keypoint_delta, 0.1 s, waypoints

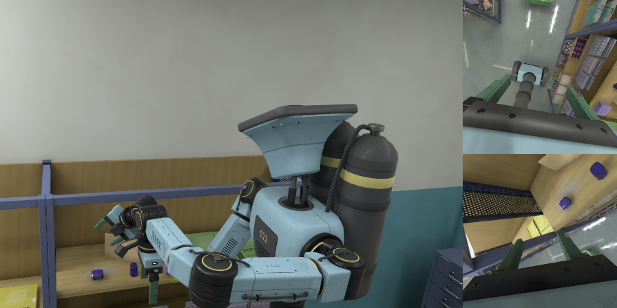R -358 730 1316, -65 67 35, 71 71 -3, 67. L -164 729 1041, 0 100 0, -37 0 93, 110. Camera 2014, 3 30 95, 100 -9 0

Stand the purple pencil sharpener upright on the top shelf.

R487561523521535501534517479 L500500500
